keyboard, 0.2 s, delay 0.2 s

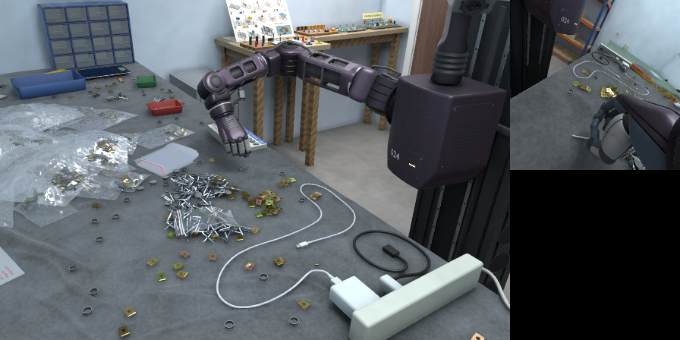R -30 475 1009, 16 98 7, 44 0 -90, 0, tips 13 34 89, 17 43 91, 5 37 57, -9 35 50, -18 34 46. Base. Camera 512, 0 45 89, 100 -1 0

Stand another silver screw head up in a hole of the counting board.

> a8 f4 s7 k1 q2 j2 thumb 0 -8 2 index 0 8 2 middle 0 0 4 ring 0 0 2 little 0 0 2
